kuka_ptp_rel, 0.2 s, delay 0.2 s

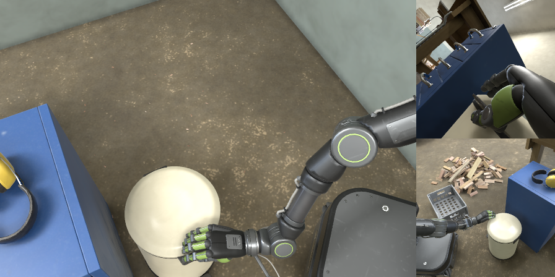R joints 61 -15 34 49 -25 67 -31, 525 198 361, 72 31 -62, 56 26 78, 39, tips 16 22 113, 25 77 114, 6 78 114, -11 78 111, -28 79 98. Torso joints 394. Camera 408 420 1341, 18 -48 -86, -94 -34 0

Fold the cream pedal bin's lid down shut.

PTP_REL {A1 3.07, A2 1.45, A3 1.09, A4 7.71, A5 1.95, A6 2.69, A7 -2.92}
GRIP(64.2)
SET_thumb({thumb_x 0.0, thumb_y -11.4, thumb_z 0.0})
SET_index({index_x 0.0, index_y 11.5, index_z -1.5})
SET_middle({middle_x 0.0, middle_y 12.0, middle_z 0.0})
SET_ring({ring_x 0.0, ring_y 11.7, ring_z 0.0})
SET_little({little_x -0.5, little_y 8.4, little_z -2.8})
